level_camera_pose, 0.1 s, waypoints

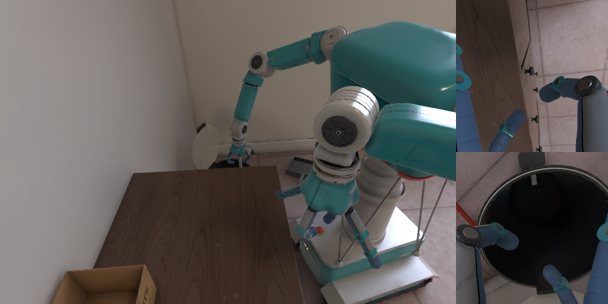R -22 891 1067, -6 100 0, -99 -6 -14, 40, tips 0 -27 111, 96 0 109, 0 26 111, -96 0 109. L 126 406 297, -4 100 -3, 78 5 62, 26, tips 0 19 112, 94 0 111, 0 -20 111, -96 0 109. Camera 1278, -5 61 79, 100 8 0
R494723517494600500401494486040t500500500i500500500m500500500r500500500 L532601324496600497578505562026t500500500i500500500m500500500r500500500

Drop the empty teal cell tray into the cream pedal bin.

R498712515494600500401494486040i499500500r501500501 L531602324496600498578505562026t500500499i503500498
